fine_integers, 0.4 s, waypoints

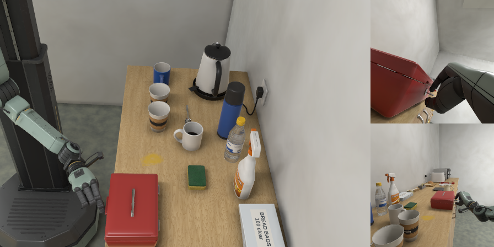R 476 418 35, 69 49 -53, 57 9 82, 7, tips 19 37 149, 21 76 150, 8 52 90, -13 48 80. Camera 1207 575 1186, -71 8 -70, 3 100 9
47590,41773,3520,14190,20560,12952,735,1945,3746,14882,2070,7566,15019,764,5215,8981,-1333,4844,7992

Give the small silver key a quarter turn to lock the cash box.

47600,41779,3678,14190,20561,12954,55,1949,4682,14895,2178,6699,15032,753,5219,9014,-1332,4845,8005
